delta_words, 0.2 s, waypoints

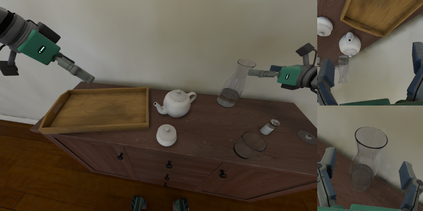R 421 250 446, -28 34 90, 95 0 30, 100. L -234 190 327, 35 85 39, -74 0 67, 116. Base. Head 3 46. Camera 384, 0 72 70, 100 0 0

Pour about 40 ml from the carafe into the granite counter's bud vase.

R left 10 down 20 away 30 tipaway 0 close 16 L left 1 near 1
